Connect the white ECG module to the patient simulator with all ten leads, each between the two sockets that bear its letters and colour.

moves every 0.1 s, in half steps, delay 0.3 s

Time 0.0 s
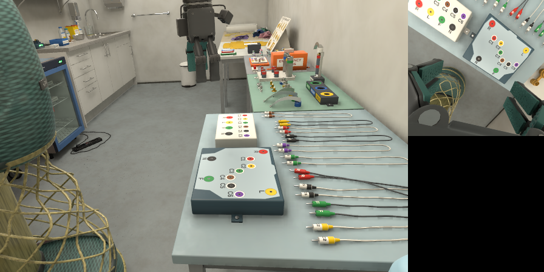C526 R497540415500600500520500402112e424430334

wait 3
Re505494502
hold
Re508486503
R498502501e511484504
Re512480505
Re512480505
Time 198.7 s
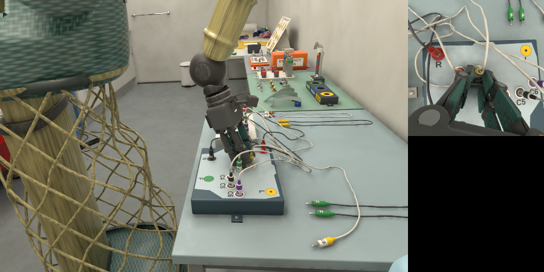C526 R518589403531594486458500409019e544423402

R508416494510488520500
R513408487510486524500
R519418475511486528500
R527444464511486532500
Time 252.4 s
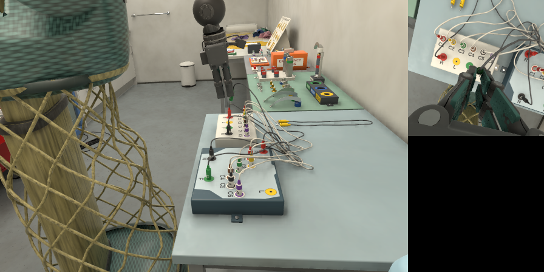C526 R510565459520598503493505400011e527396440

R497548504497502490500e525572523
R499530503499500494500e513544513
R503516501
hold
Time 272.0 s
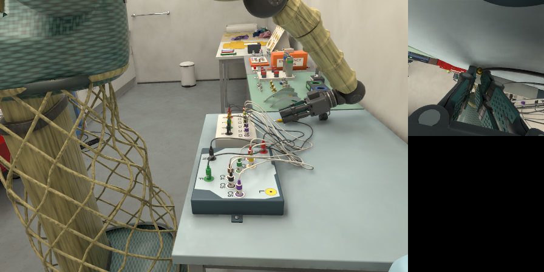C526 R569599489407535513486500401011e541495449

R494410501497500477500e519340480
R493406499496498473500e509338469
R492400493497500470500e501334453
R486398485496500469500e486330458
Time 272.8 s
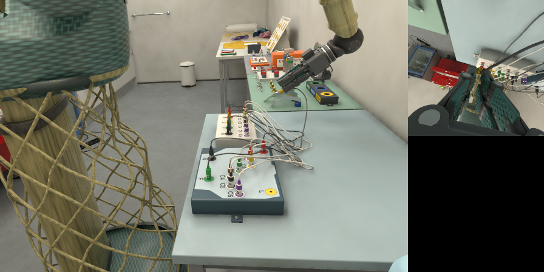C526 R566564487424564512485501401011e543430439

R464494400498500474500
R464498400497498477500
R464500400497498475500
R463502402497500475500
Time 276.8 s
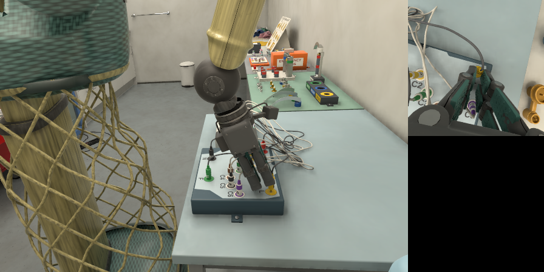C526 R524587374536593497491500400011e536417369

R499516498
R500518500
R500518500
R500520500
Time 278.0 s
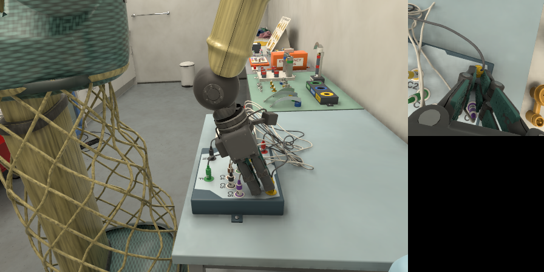C526 R524590374536593497490501400011e537420368

hold
hold
hold
R498490501500498500500
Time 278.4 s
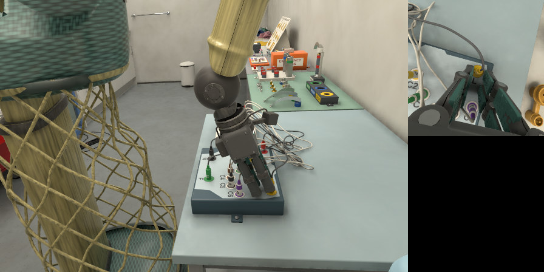C526 R524590374535593497490500400019e537420369

R498478501501498502500
R500460500
R500444500499498503500
R498432501498498505500
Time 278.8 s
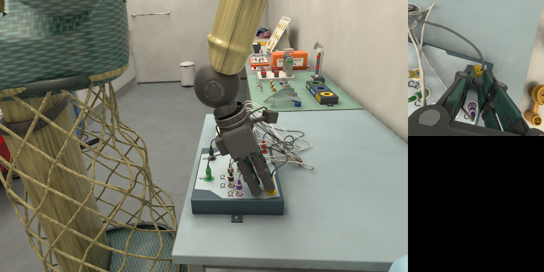C526 R524588374535594497491500400019e536417369

R498424501499498507500
R498424501501498506500
R499430498500498504500
R500444500500498504500
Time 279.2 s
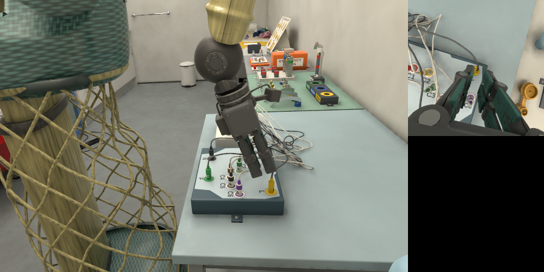C526 R524573374532595497493500400019e528400371

R502456499499498503500
R501470502499498503500
R501482502
hold
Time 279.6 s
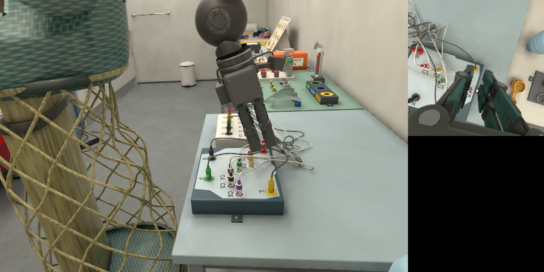C526 R524560373529596498494500400019e518385373

R500498500
hold
hold
R506490499500498504540
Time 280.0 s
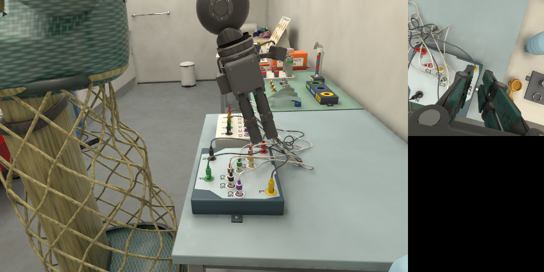C526 R524558373528596498495499400019e516382374

R514480497498494510540
R525466497497490517540
R536456496498488523540
R538450495499488525540
R537452493499488525535
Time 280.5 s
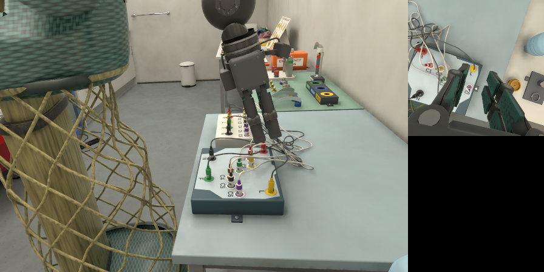C526 R526555373523597498498499400061e512377377

R533460495499490521500
R526470498499492516500
R516480501498494510500
R509488500498496505500
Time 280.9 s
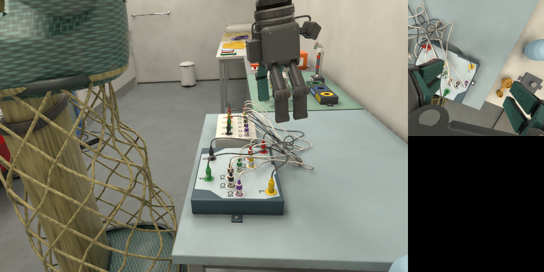C526 R535545371506600499508498400112e505369378

hold
hold
hold
hold
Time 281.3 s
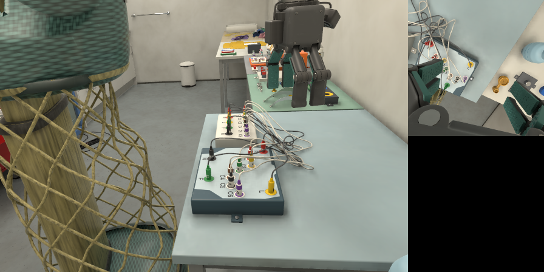C526 R538541371499600498512498401112e504368378

hold
hold
hold
hold
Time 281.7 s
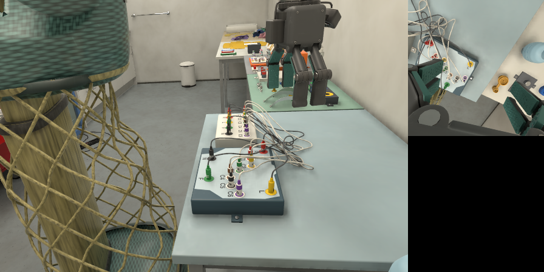C526 R538541371499600498512498401112e504368378

hold
hold
hold
hold
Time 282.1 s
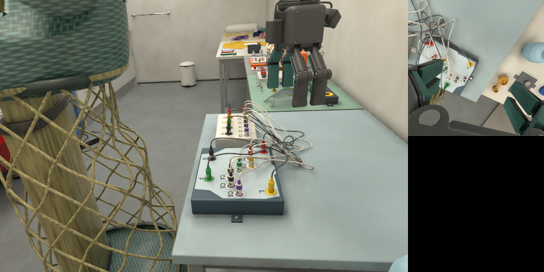C526 R538541371499600498512498401112e504368378

hold
hold
hold
hold
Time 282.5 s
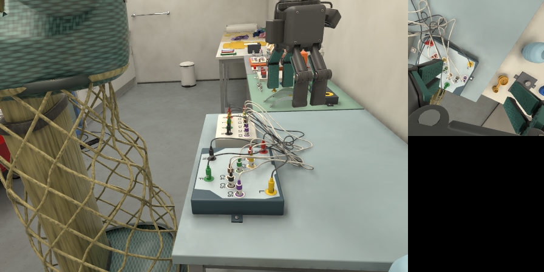C526 R538541371499600498512498401112e504368378

done
